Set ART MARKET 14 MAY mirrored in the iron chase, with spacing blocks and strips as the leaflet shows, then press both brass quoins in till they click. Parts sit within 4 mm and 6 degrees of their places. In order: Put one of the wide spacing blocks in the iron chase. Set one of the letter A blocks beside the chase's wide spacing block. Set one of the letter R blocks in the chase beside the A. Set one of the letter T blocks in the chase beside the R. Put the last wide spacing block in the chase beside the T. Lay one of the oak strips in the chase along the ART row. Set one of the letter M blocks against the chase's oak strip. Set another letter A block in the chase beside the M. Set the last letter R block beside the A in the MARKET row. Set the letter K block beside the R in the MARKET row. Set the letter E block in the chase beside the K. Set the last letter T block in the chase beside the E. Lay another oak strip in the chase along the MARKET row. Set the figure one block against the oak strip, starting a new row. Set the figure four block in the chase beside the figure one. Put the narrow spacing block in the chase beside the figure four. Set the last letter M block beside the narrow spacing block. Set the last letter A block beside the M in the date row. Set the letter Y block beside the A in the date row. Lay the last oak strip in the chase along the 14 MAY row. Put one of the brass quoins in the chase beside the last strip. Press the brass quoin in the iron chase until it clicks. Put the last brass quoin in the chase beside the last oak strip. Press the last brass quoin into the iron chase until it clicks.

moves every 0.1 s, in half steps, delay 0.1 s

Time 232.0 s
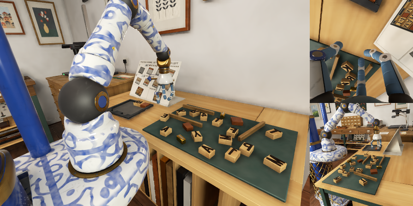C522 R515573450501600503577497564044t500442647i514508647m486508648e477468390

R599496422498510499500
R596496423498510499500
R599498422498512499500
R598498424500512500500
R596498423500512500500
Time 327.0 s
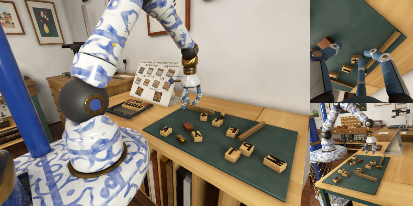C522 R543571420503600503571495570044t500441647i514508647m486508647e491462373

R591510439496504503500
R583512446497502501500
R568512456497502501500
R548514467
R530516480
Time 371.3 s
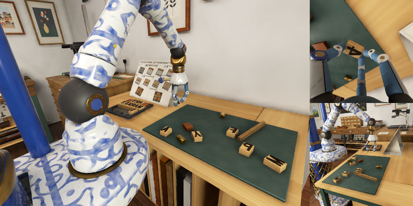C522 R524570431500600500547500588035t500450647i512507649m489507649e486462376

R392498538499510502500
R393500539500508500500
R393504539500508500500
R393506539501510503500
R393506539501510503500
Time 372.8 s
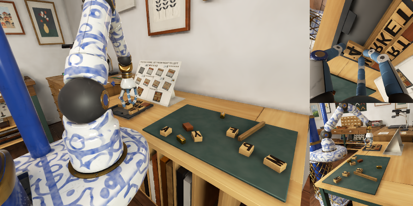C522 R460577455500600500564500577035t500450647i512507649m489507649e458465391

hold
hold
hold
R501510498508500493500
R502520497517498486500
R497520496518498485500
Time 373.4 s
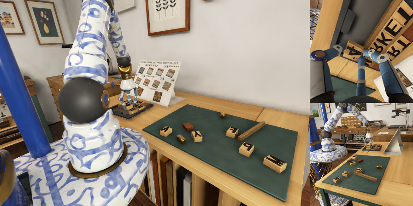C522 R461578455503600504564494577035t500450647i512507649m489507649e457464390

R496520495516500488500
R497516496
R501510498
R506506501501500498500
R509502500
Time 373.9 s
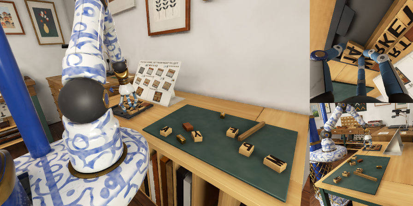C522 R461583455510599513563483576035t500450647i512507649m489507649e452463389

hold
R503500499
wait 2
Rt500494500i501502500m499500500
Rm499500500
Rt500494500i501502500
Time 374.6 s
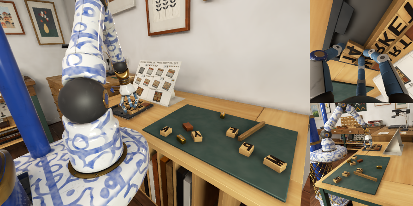C522 R461583455511599514563483576037t500447647i512507649m489506648e452463389

R500500500t500495500i501502500m500500501
Rt500497500i501502500m501500500
Rt500499500
Ri502501500
Rt500501500
Ri502501500m500501500
Ri502501500m499501500
hold
Ri502501500m499500500
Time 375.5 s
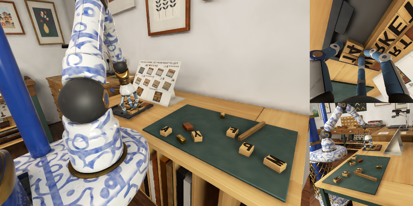C522 R461583455511598514562483576042t500442647i514508648m489507648e452463389

R500498500
R500490500i501501499
R500482500i499500499
R504476497i498499499m499500500
R507472495498498499500m498501500
R517472486497494501500
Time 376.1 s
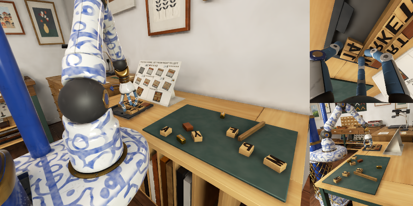C522 R462579455511598514562483576043t500442647i515508647m489507648e453462387

R528474479497490501500
R546478464496482500500m498501500
R562482450494474499500
R577484440494470499500m498501500
R583488434493468501500
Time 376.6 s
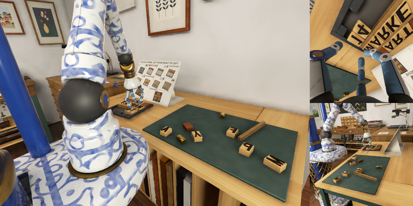C522 R472573446509599512551485585044t500442647i514508646m486508648e459456379

R586492432491468500500
R585494433491468500500m500500499
R585496433491466500500
R586500432493466501500m501500499
R586502432493466501500m501500499
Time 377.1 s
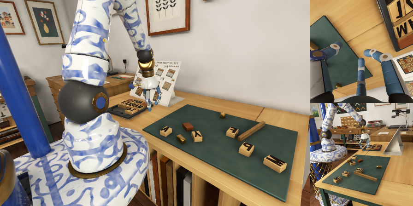C522 R495571427505600507521492597044t500442647i514508646m486508647e470452368

R585504431493466501500
R585506431493466501500
R583510434493468501500
R576514442495472502500
R562516450495476502500
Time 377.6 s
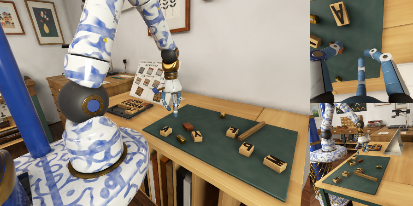C522 R519572408502600503489498599044t500442647i514508646m487508647e481453361

R543518464496482500500
R526518478498490499500
R512510491
R504502497
hold
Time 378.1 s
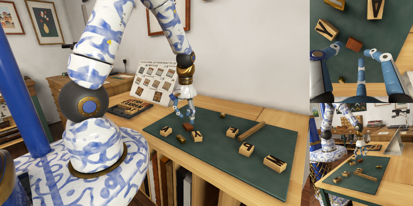C522 R529577399500600500475500597044t500442647i514508646m487508646e489456360

hold
hold
R498514499500498500500e502504513
R498528499
R500532500
R498528499
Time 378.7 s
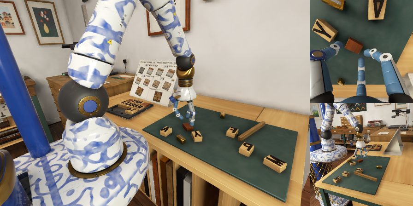C522 R529580399500600500475500597044t500442647i514508646m487508646e489457362

R498522499
R500514500500500500500
hold
hold
hold
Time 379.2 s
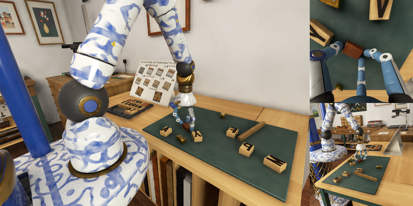C522 R529585399500600500474500597044t500442647i514508646m487508646e492459364

R500500500t500507500i498499500m502499500
hold
Rt500507500
Rt500507500i498499500m502499500
Rt500507499
Rm501498500
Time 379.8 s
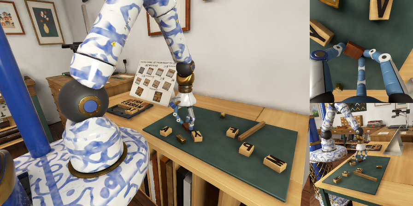C522 R529585399500600500474500597036t500450647i512508647m488508647e492459364

Ri499497500m501497500
Rt500505500i500496500m500496500
hold
Ri500496500
hold
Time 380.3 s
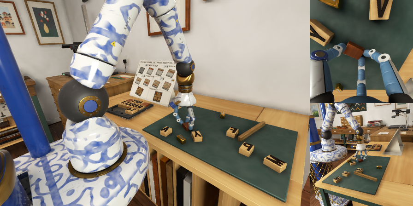C522 R529585399500600500474500597036t500450647i512507648m488507648e492459364

hold
R500484500
R500468500
R496460503
R493458505500502500500
R483464514499506502500
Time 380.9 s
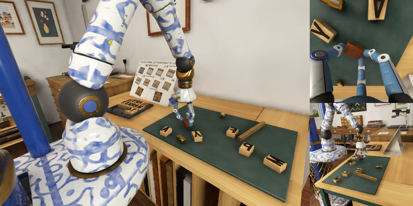C522 R529579399500600500475500597036t500450647i512507648m488507648e489456362

R470472525499510502500
R450480541500518500500
R430484555500526500500
R416488568499530502500
R408492575499532502500
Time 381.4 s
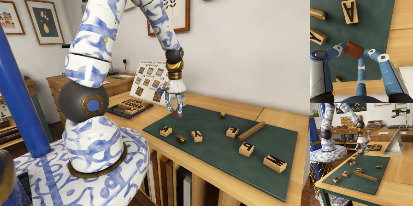C522 R518572408500600500488500599036t500450647i512507648m488507648e481453363

R405494575500534500500
R405496575502534501500
R405500575501534503500
R405502575501534503500
R405504575502534501500
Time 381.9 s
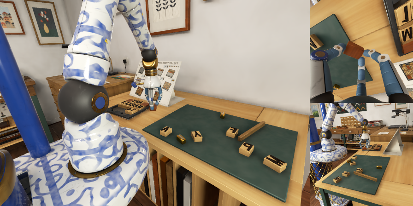C522 R492571429500600499521501598036t500450647i512507648m488507648e471454372

R405506575502534501500
R405510575502534501500
R408514575502534501500
R420516565502530501500
R433518554502524501500
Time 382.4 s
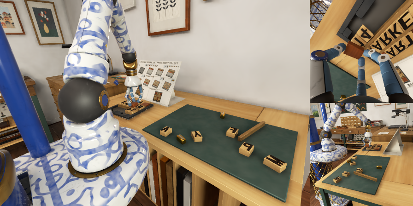C522 R466573450500600499551501586036t500450647i512507648m488507648e461461386

R453520538502518501500
R472518521502512501500
R487510511
hold
hold
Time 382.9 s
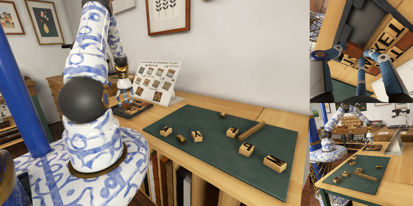C522 R454578460500600499564500577036t500450647i512507648m488507648e455468394

R501500498
hold
hold
hold
R503500504501502498500
R503504506505502496500
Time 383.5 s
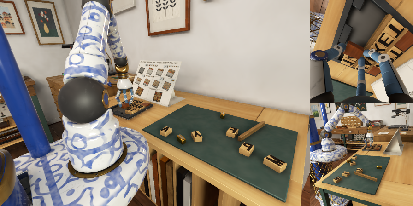C522 R454578460500600500564500577036t500450647i512507648m488507648e455467394

R501510503510502490500
R498514495517502486500
R493514492519500483500
R495512493518500485500
R497510496512500491500
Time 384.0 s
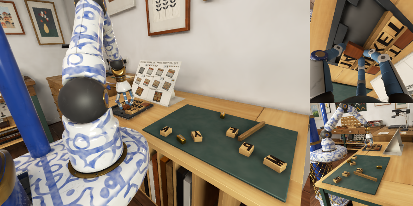C522 R454581460510599511564485575036t500450647i512507648m488507648e449466392

R501508498
R505506498
R509504500
hold
hold
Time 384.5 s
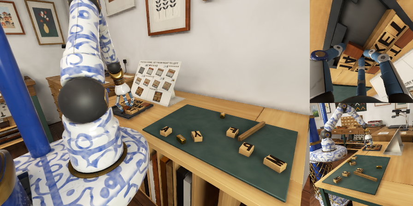C522 R455583460514598516563479574036t500450647i512507648m488507648e446465391

hold
Rt500494500i502501500m500499500
Rm500499500
Rt500494500m499500500
Rt500494500i502501500m500501500
Ri501502500
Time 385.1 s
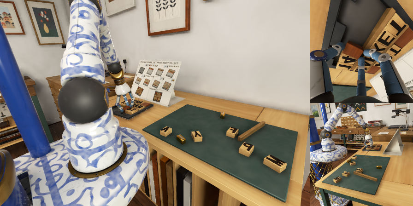C522 R455583460514598516563479574038t500447647i513507648m488507648e446465391

hold
Ri501503500
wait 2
R498490499i500503500m500499500
R499480497
R502474497t500494499i499500499
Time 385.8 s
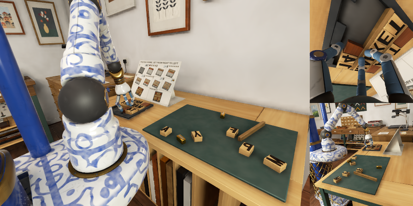C522 R455581460514598516563479575043t500443647i514510647m488507648e446465391

R508474493498498499500t500499500i499498500m499500500
R517476486498496499500i500497500m498501500
R527478476498492499500t500502500i500498500
R545482456497488501500m498501500
R563484441496484500500
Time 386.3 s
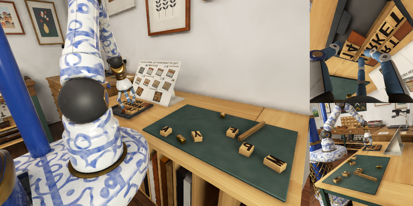C522 R460575455514598516559479578044t500442647i514508647m487508648e449461386

R574486429494482499500
R583488421494480499500m500500499
R587490418494478499500
R585492417491478500500
R585494417491478500500
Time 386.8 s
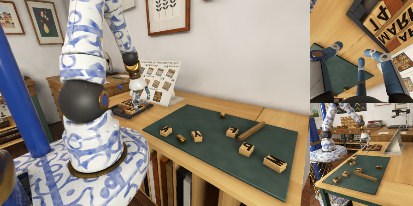C522 R481572434511598513543483589043t500442647i514508647m486508647e460452372

R586494420494478499500
R584494419494478499500
R585496417494478499500
R587496418494478499500
R587498418493478501500
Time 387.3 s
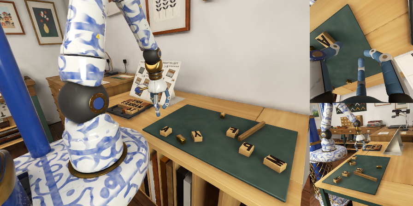C522 R505571411508599511523488597043t500442647i514508647m486508647e469449359

R587498418493478501500
R587498418494478499500
R585498417494478499500
R585500417494478499500
R587502418494478499500
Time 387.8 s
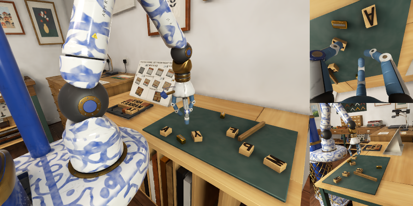C522 R528570388505600507502493600043t500442647i514508647m486508647e477449352

R587502418494478499500
R585502417493478501500
R585502417495478502500
R584504419496478500500
R585506417496476500500e553528484
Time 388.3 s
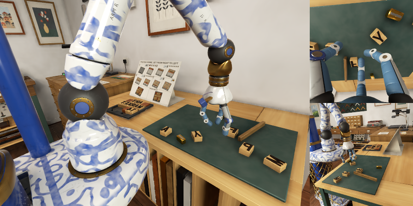C522 R552571365502600504481496598043t500442647i514508647m486508647e490453347

R584508419496476500500e555532483
R583510421496478500500e558534475
R574512429496482500500
R560512442496484500500
R543512460497488498500
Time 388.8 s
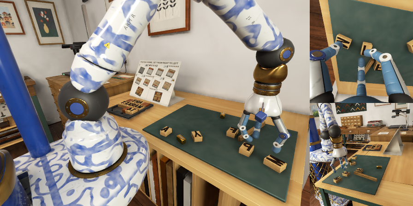C522 R573573343500600501461499592043t500442647i514508647m486508647e506462340

R528514474498494499500
hold
R503502499
hold
R500500500
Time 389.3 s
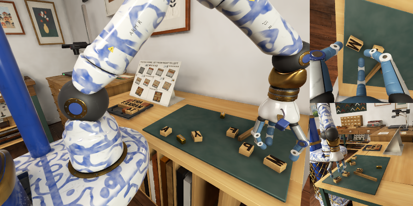C522 R578575338500600500457500590043t500442647i514508647m486508647e512467337

hold
hold
R498514499500498500500
R497530498
R497534498
R498530499
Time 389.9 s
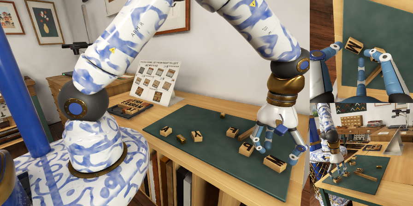C522 R578580338500600500456500590043t500442647i514508647m486508647e513468337

R500522500
R500512500
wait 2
R500500500
hold
Rt500507500i498499500m502499500
hold
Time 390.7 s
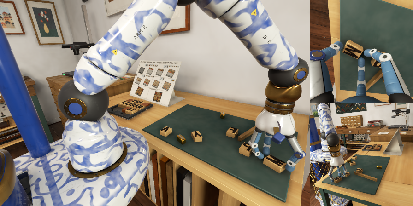C522 R578584338500600500456500590043t500442647i514508647m486508647e515470337

Rt500507500
Rt500506500i498499500m502499500
Rt500507500
Ri499498500
Ri499497500m501497500
Ri500496500m500496500
hold
Ri498495499
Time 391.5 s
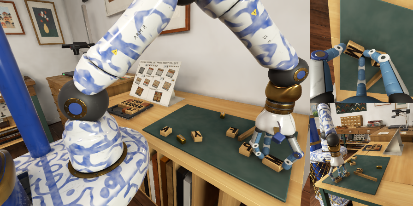C522 R578584338500600500456500590035t500450647i512507648m488507648e515470337

Ri497495498m501496499
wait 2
R500484500
R500468500
R496458503
R493458508500502500500
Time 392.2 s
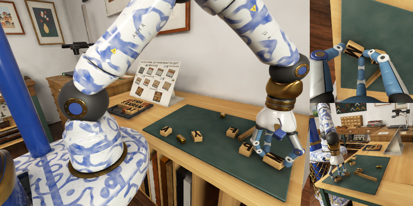C522 R578581338500600500456500590035t500450647i511507648m488507648e513469337

R484466516500504500500
R471478527500508500500
R454484545500512500500
R435486562500516500500
R421488575499520502500
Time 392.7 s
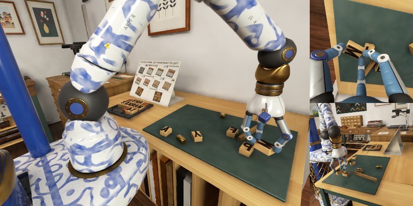C522 R571573345501600500462500592035t500450647i511507648m488507648e505462340

R415490583501522503500
R410494587502522501500
R410494587502522501500
R411496585501522503500
R410498587501522503500
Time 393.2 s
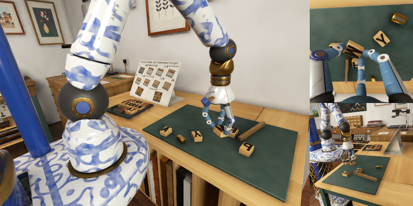C522 R548570367501600500482500598035t500450647i511507648m488507648e490453349

R409498589501522503500
R409498589501522503500
R413498586501522503500
R411498585502522501500
R410500587502522501500
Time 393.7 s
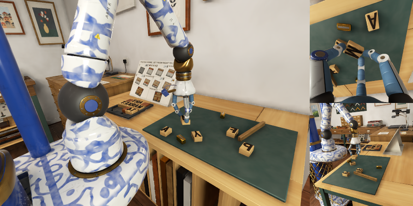C522 R523570391501600499503501600035t500450647i511507648m488507648e478450355

R411502585501522503500
R410502587501522503500
R409502589502522501500
R410504587502522501500
R411504585501522503500
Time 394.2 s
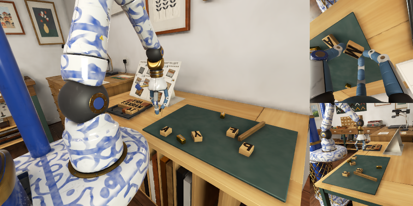C522 R498570416501600499525501597035t500450647i511507648m488507648e470451365

R410504587501522503500
R410506587503522502500
R411508585503522502500
R411508585502522501500
R410510587502522501500
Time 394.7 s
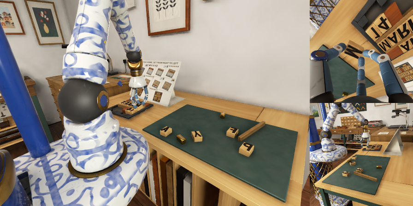C522 R473572440500600499545500589035t500450647i511507648m488507648e464456379

R413512586502520501500
R423512576502518501500
R438514562502516501500
R455516544502512501500
R474514527502508501500
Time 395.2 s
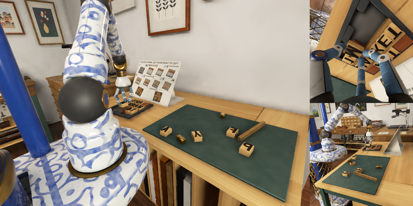C522 R451575461501600499561500579035t500450647i511507648m488507648e454467394

R489508512
R497502505
hold
hold
hold
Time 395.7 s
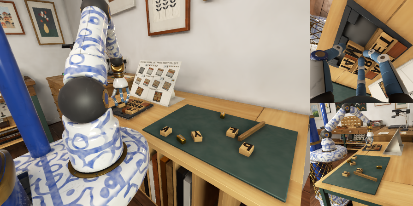C522 R447577465500600500564500577035t500450647i511507648m488507648e452470397

hold
hold
R506500506499498497500
R509502509500498496500
R504508505507498492500
R499512497513498489500
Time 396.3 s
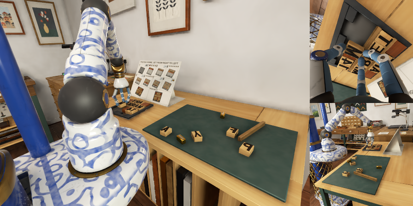C522 R449578466503600500563498578035t500450647i511507648m488507648e451471398

R495516493517500486500
R495518493517500486500
R497512496509500491500
R501510498
R506508501
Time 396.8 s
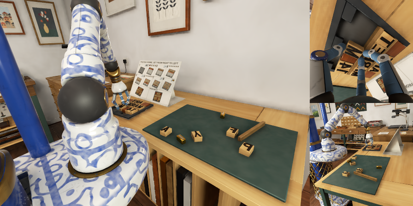C522 R448582465512599512562483577035t500450647i511507648m488507648e445469395

R508502502
hold
hold
Rt500494500i502501500m500501500
Rm500501500
